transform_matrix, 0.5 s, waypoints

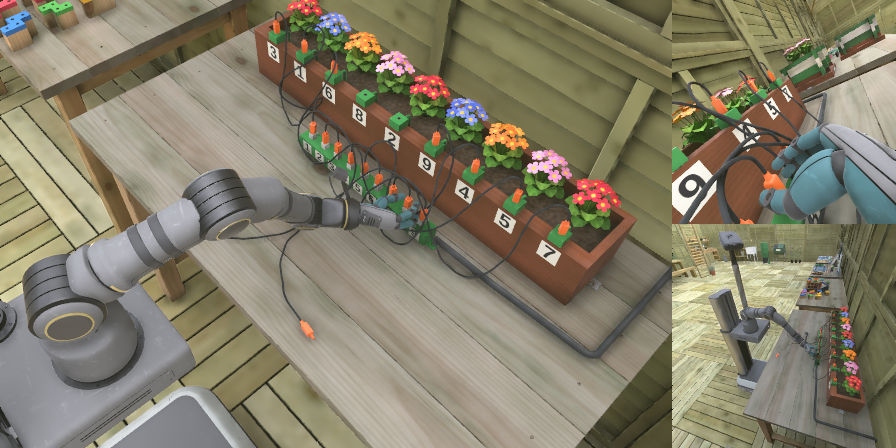R 690 -105 75, 97 6 -25, 5 -100 -4, 24, tips 13 20 104, 19 55 106, 4 57 105. Base. Camera 56 -599 1035, 40 45 -79, 75 -66 0
matrix: 0.250 0.049 0.967 0.690 -0.028 -0.998 0.058 -0.105 0.968 -0.041 -0.248 0.075; gripper: 0.024; thumb: 0.013 0.020 0.104; index: 0.019 0.055 0.106; middle: 0.004 0.057 0.105
base: 0.000 0.000 0.000

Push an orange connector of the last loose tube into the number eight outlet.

matrix: 0.248 0.048 0.968 0.689 -0.026 -0.998 0.056 -0.106 0.968 -0.039 -0.246 0.073; gripper: 0.042; thumb: 0.012 0.013 0.104; index: 0.018 0.065 0.105; middle: 0.004 0.071 0.105
